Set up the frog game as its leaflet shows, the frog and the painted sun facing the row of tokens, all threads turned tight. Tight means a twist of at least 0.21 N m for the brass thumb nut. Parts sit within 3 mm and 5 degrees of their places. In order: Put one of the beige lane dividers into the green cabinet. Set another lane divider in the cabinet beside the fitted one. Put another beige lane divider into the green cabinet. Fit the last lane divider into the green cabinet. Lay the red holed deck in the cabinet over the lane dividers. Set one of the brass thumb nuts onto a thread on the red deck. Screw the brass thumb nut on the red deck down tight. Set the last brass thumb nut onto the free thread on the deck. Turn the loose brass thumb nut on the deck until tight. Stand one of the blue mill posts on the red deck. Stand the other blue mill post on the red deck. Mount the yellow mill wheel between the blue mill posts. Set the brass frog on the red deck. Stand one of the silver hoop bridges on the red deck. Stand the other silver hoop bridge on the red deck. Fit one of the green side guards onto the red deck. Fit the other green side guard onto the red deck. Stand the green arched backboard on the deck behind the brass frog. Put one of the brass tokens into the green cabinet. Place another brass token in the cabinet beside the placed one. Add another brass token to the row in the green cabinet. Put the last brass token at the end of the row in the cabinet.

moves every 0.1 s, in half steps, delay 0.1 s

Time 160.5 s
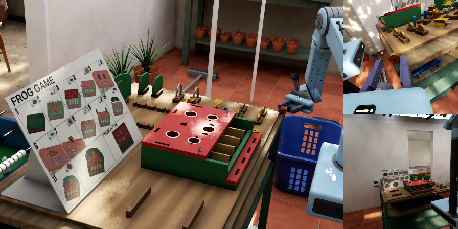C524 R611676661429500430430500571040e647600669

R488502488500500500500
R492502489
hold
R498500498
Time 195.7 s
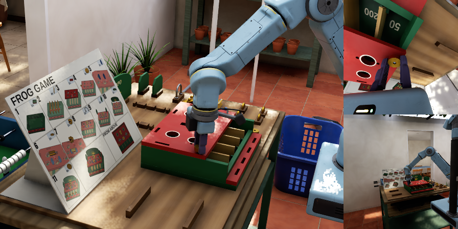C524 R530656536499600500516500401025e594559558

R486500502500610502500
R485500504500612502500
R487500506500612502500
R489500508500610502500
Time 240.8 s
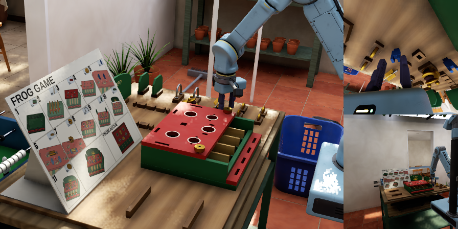C524 R555668631500600501416500446032e599557598

R502518502
R502510502
hold
hold
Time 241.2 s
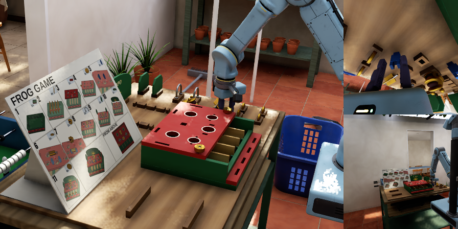C524 R555672632500600501416500446032e597559599

R500500500500500500468
hold
hold
hold
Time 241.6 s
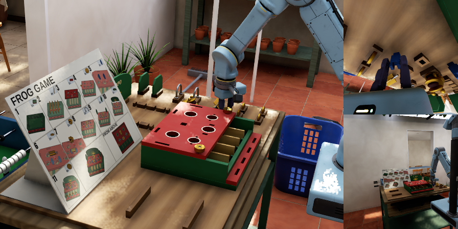C524 R555672632500600501416500446020e597559599

hold
hold
hold
hold
R500482498
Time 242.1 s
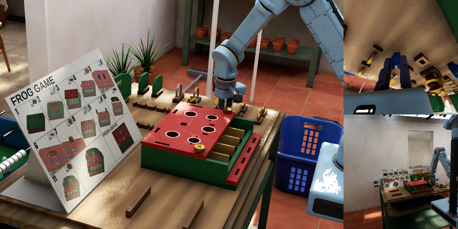C524 R555672632500600501416500446019e597559599

R499460496
R493440481500508500500
R486430463498518500500
R479428442498526500500
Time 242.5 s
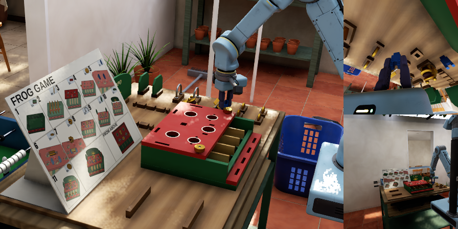C524 R554663629500600501414500450019e601556596

R474434427500534500500
R469436416500538500500
R469440416500538500500
R470446412500540500500
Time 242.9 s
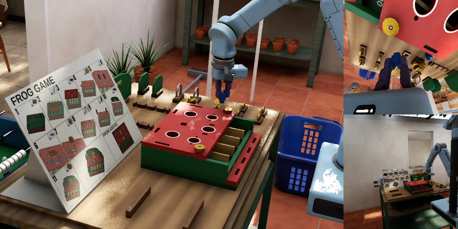C524 R548648613499600500404500473019e607550584

R467458405500542500500
R464474401500542500500
R464492401498540500500
R464508399498540500500
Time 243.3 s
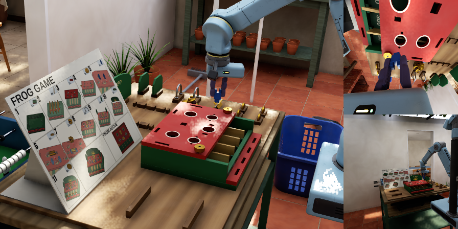C524 R541640592500600501400500504019e610548574

R466518401500540500500
R467526405500536500500
R472530422500530500500
R482534448500522500500
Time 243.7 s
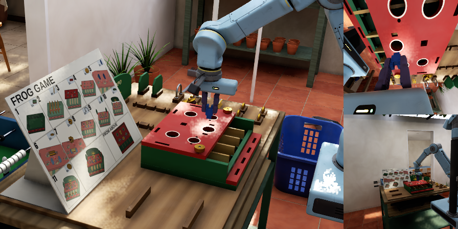C524 R535643573500600500404500529019e605552563

R490530474500510502500
R497518493
hold
R500500500
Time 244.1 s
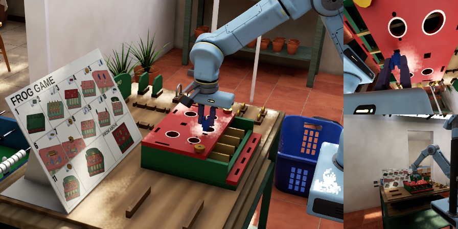C524 R532650566499600500408499538019e601555558

hold
hold
R500500500500502500500
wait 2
R500506500
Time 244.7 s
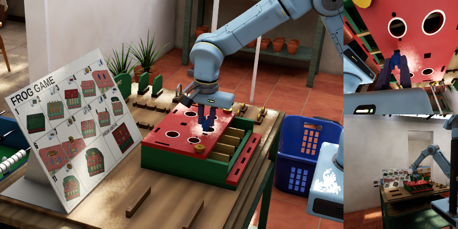C524 R532650566499600500408499539019e601555558

R500512500
R500514500
R500512500498500500500
R500516500
